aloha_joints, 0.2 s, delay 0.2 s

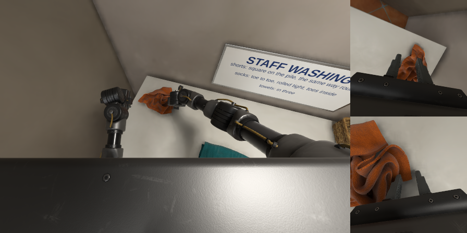R joints 45 -5 -70 39 -26 -50 93, 612 -14 27, 41 -3 -91, -8 -100 0, 33. L joints 9 -2 0 102 16 -84 -115, 548 270 149, 44 0 -90, 89 -15 43, 36. Torso joints 942. Base. Head 0 63. Camera 113 0 818, 45 0 -89, 0 -100 0
[0.153, -0.027, -0.006, 1.776, 0.276, -1.473, -2.000, 0.32, 0.780, -0.094, -1.219, 0.675, -0.453, -0.869, 1.619, 0.30, 0.942, 0.000, 0.000, 0.000, 0.000, 1.099]

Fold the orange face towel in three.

[0.153, -0.027, -0.006, 1.776, 0.276, -1.473, -2.000, 0.32, 0.782, -0.112, -1.224, 0.640, -0.439, -0.853, 1.609, 0.30, 0.942, 0.000, 0.000, 0.000, -0.002, 1.098]
